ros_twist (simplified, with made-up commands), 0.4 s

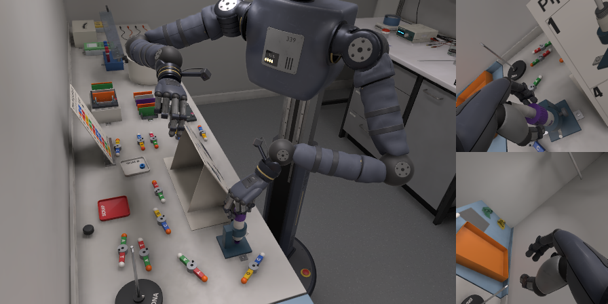R 537 -45 428, 49 30 -82, 46 70 54, 31, tips 15 23 124, 24 70 126, 6 70 125, -10 40 66, -21 39 59. L 406 87 146, 0 1 -100, -87 48 0, 40, tips 15 -19 124, 24 -74 125, 6 -74 125, -10 -41 63, -22 -40 57. Base. Camera 1081 496 902, -68 -47 -57, -60 80 6

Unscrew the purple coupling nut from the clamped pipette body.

right_twist: {linear: {x: 0.000, y: 0.000, z: 0.000}, angular: {x: 0.00, y: 0.00, z: 0.00}}
right_gripper: {position: 0.031}
right_thumb: {thumb_x: 0.000, thumb_y: 0.000, thumb_z: 0.000}
right_index: {index_x: 0.000, index_y: 0.000, index_z: 0.000}
right_middle: {middle_x: 0.000, middle_y: 0.000, middle_z: 0.000}
right_ring: {ring_x: 0.000, ring_y: 0.000, ring_z: 0.000}
right_little: {little_x: 0.000, little_y: 0.000, little_z: 0.000}
left_twist: {linear: {x: -0.001, y: -0.001, z: 0.001}, angular: {x: -0.01, y: 0.00, z: -1.86}}
left_gripper: {position: 0.039}
left_thumb: {thumb_x: 0.000, thumb_y: 0.000, thumb_z: 0.000}
left_index: {index_x: 0.000, index_y: 0.000, index_z: 0.000}
left_middle: {middle_x: 0.000, middle_y: 0.000, middle_z: 0.000}
left_ring: {ring_x: 0.000, ring_y: -0.001, ring_z: 0.007}
left_little: {little_x: 0.003, little_y: 0.001, little_z: 0.004}
cmd_vel: {linear: {x: 0.000, y: 0.000}, angular: {z: 0.000}}
